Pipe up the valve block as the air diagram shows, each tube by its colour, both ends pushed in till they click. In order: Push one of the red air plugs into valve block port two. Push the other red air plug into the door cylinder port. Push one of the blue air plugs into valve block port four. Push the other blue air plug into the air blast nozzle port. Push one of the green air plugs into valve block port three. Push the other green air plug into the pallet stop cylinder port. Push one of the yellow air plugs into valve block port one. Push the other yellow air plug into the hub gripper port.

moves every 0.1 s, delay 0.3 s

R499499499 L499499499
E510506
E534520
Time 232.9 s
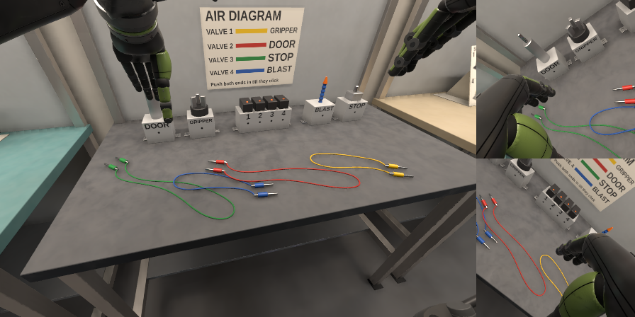C538 R563519316499600500465500594096t515488623i521606624m504606625r487607622l472604602e615519256 L462537338500600500535500406096t515512623i521394624m504394625r487393622l472396602e412514271 E480537

E561536
E576545
E570541
E545527
hold
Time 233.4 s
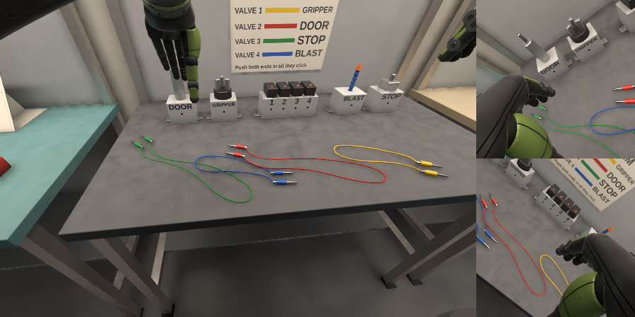C543 R576517306499600500479500598096t515488623i521606624m504606625r487607622l472604602e618517239 L480534343500600500520500402096t515512623i521394624m504394625r487393622l472396602e420512284 E488542

hold
hold
hold
hold
hold
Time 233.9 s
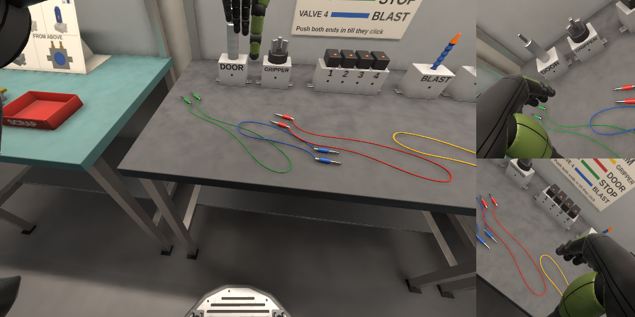C550 R590514290499600500499500600096t515488623i521606624m504606625r487607622l472604602e618514216 L503532346500600500500500400096t515512623i521394624m504394625r487393622l472396602e433509299 E500549

hold
Ri499500500m500490500r500497501
Ri497500500m500466493r500476499l501488505
Ri495500500m501445471r501442481l505457504
Ri495500500m502452457r502441455l507438480
Rm501474462r503463450l505451456
Rl503479458
Rm501498493r501499489
Rm501500495l500501492
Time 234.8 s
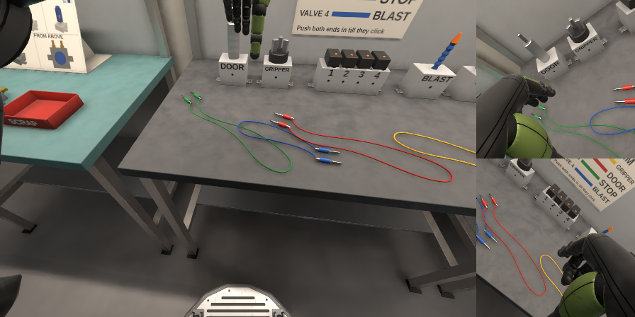C550 R590514290499600500499500600075t515488623i517605624m505551598r488550602l476559605e618514216 L503532346500600500500500400096t515512623i521394624m504394625r487393622l472396602e433509299 E500549

Rr500500498l500501497
Rm500500497r500501496l500500497 Li499500500m500504500
Li498500500m500524497r500516501l500505502
Rr500500498 Li496500500m501550480r500543492l502529507
Li495500500m502554456r502562465l506558491
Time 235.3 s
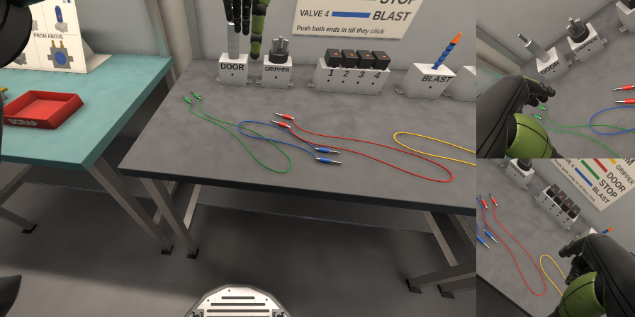C550 R590514290499600500499500600072t515488623i515605624m506544575r490540570l479539561e618514216 L503532346500600500500500400096t515512623i521394624m504394625r487393622l472396602e433509299 E500549

Lm502534457r503547448l507558463
Lm501512474l505532455
Ll501507470
Lm500501495l500499487
Lr500500496
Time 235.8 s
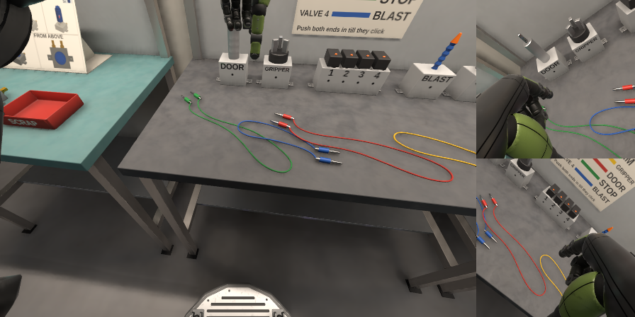C550 R590514290499600500499500600072t515488623i515605624m506544574r490540566l479539559e618514216 L503532346500600500500500400072t515512623i516395624m506454586r489457589l478455593e433509299 E500549

Rt500504501i500492501 Lt500496501i500504501
R499500500t500512501i500483498 Lt500488501i500512501
Rt500512501i500484496 Lt500487501i500512500
R499500500t500512499i500485487 Lt500488498
Rt500510493i501487485 Lt500490493i500509488
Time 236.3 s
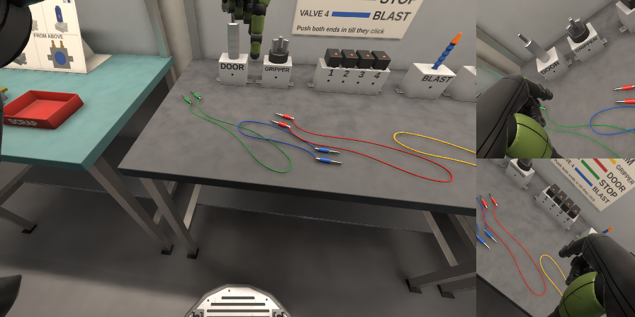C550 R590514290499600500499500600070t515489623i515603624m506544574r490540566l479539559e618514216 L503532346500600500500500400069t515511623i515398625m506456575r490460567l479461560e433509299 E500549

Rt500512486i501489489 Lt500488485i500512482
Rt500511484i501490495 Lt501489485i501510485
Rt501511488i501494499 Lt501489489i501509492
Rt501511495i501495500 Lt501488495i501510498
R498499499t501510498i500496500 Lt501493498i501505499
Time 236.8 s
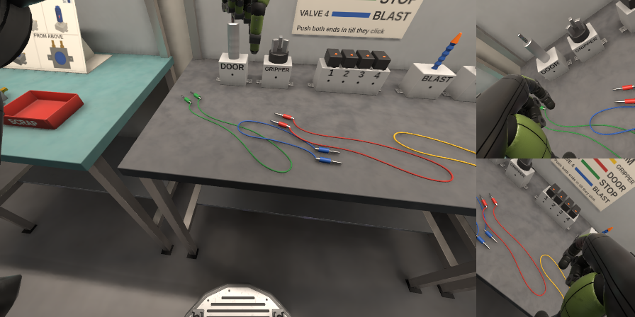C550 R590514290499600500499500600035t516509618i516576609m506544574r490540566l479539559e618515216 L503532346500600500500500400037t516490617i515419615m506456574r490460567l479461560e433509299 E500549

R497498499t500503500i500497500 L498499499t500497499i500505500
Ri500498500 Li500503500
Rt500501500
Rt501503500 Lt500497500
Rt500501499i500498499 L499499500t501496500
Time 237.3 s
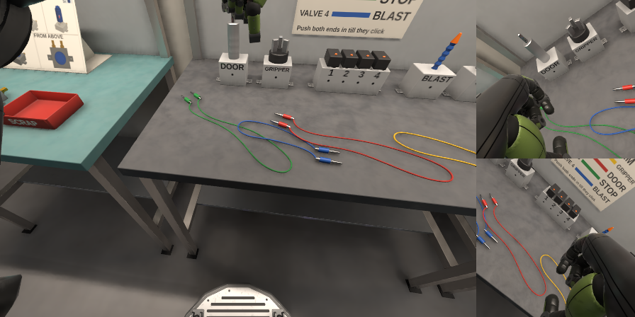C550 R590514290499600500499500600016t517525606i517568608m506544574r490540566l479539559e618514216 L503532346499600500500500400018t517476606i517430607m506456574r490460567l479461560e433509299 E500549

Rt500501500i500499500 Li501504499m500500499r500499499l500499499
R500500500t500502499i500497499 Lt500499500i500501500m500500499
R504503502500502501500t501506498i501494498m500500497r500500497l500501498 Lt500495498i501507498m500500498r500500498l500500498
R509507505500505503500t501501500i500501500m500500501r499500500l500501500 Lt500500501i500499501m500500501r499500500l500501500
R514513509499507506500t500499501m500500501r500500501l500500501 Lt500501501l500500501
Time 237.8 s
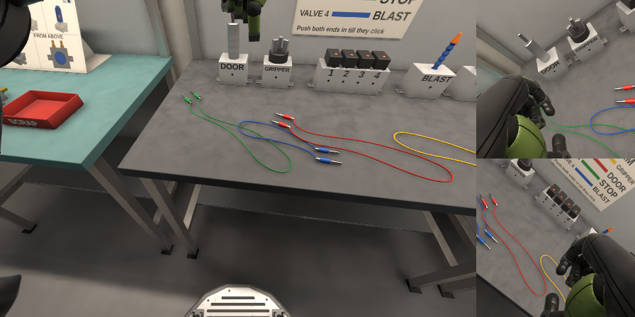C550 R590514290499600500499500600014t517525606i517566607m506544574r490540566l479539559e618514216 L503532346500600500500500400013t517473606i517433607m506457574r490460567l479461560e433509299 E500549

R519519513499509507500 Lt500502501r500500501
R522526518499512508500e514526512
R523532521498514509500e515530516
R522539525497514510500e515534520
R518545530496515510500e514538524
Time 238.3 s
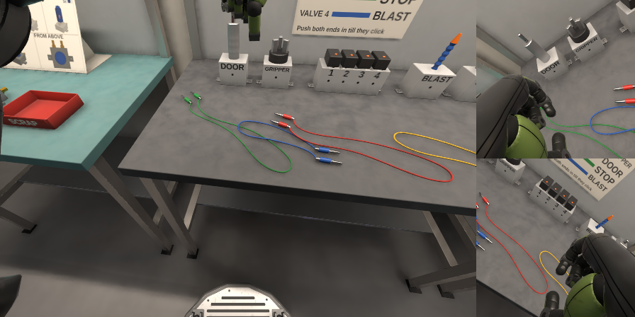C550 R596520294491600500509501600012t517527606i517566607m506543574r490540566l478539560e622520218 L503532346500600500500500400012t517472606i518434608m506457574r490460566l478461560e433509299 E500549

R512550534495515510500e511538528
R505554537495514509500e509541532
R496556541495513507500
R485555543495512505500e501540542
R476555544495511504500e496537543
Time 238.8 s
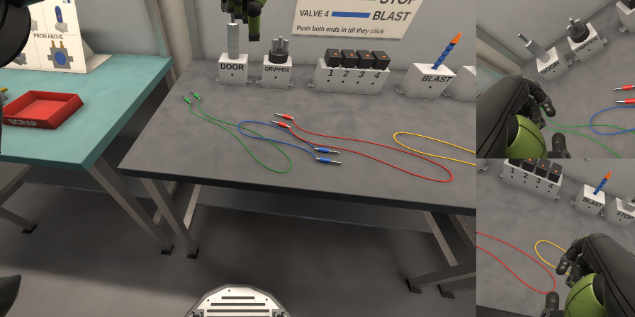C550 R606542309472596498533512594013t517527606i517567607m506543574r490540566l478539560e629539229 L503532346500600500500500400012t517473606i518434608m506457574r490460566l478461560e433509299 E500549

R466550545497509502500e491533544
R456545543499508500500e486530547
R449539540500506498500e481526548
R445532536502504497500e478521546
R441525533504503496500e475515545
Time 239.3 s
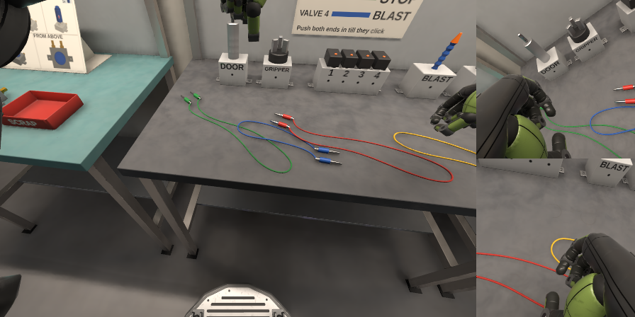C550 R596571332462592496550524583013t517527606i517567607m506543574r490540566l478539560e628560252 L503532346499600500500500400012t517473606i518434608m506457574r490460566l478461560e432509299 E500549

R440519528506502496500e474514540
R441512523508500496500e473509537
R445508518508499497500e474506532
R449504513508499497500e475503528
R456502509508499497500e478501523
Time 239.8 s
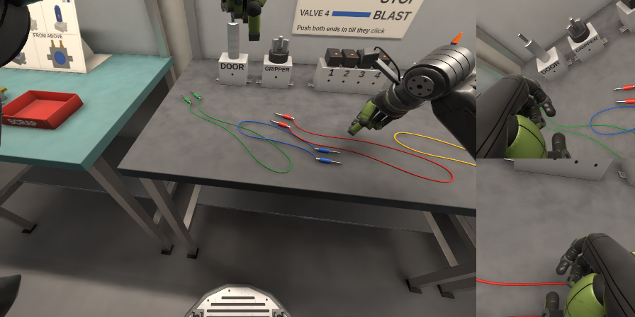C550 R567588351466594503557518580013t517527606i517567607m506543574r490540566l478539560e615571277 L503532345500600500500500400012t517473606i518434608m506457574r490460566l478461560e433509299 E500549

R463500507507499498500e482500518
R471499504505499499500e485500514
R480498502504499499500e490500509
R489499500
hold
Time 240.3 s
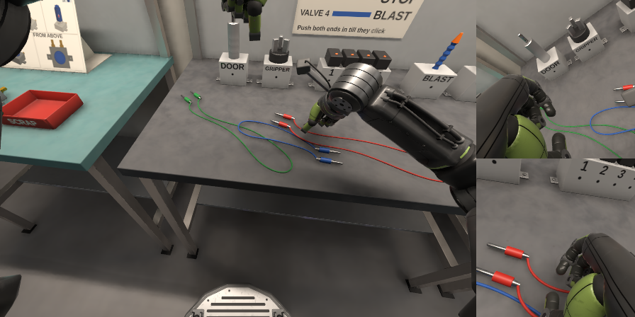C550 R542591359471594516556503583013t517527606i517567607m506543574r490540566l478539560e602572291 L503532345500600500500500400012t517473606i518434608m506457574r490460566l478461560e433509298 E500549

hold
hold
hold
R492500504501497500500
R485502508501495500500
R483509508500496500500
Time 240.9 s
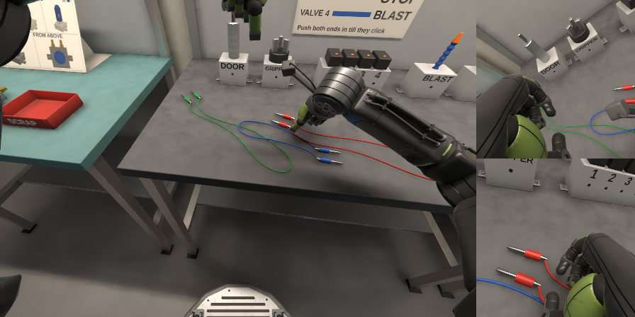C550 R537590360472594519556500583013t517527606i517567607m506543574r490540566l478539560e599572293 L503531345500600500500500400012t517473606i518434608m506457574r490460566l478461560e433509298 E500549

R486514505
R490513502
R494508499
R497505498
R498503497t500504500i500496500
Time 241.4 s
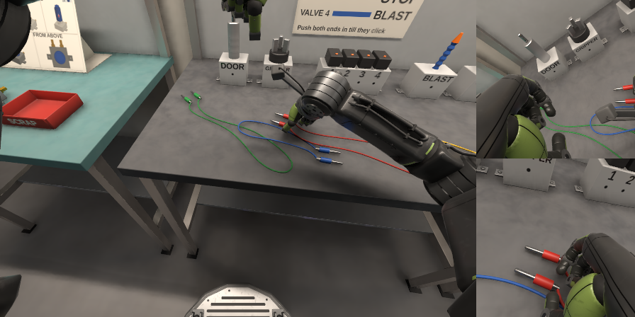C550 R531594363471594517551500586013t517527606i517567607m506543574r490540566l478539560e596574296 L503531345500600500500500400012t517473606i518434608m506457574r490460566l478461560e434509298 E500549

R499503498t501505498i501496498m500500499r500500499l501500499
R499502499t500503500i500497500m499500500l501500500
R499501499t501505498i501495498m500500499l500500499
Rt501509496i502491496m500500497r500500497l500500497
Rt502515493i503486492
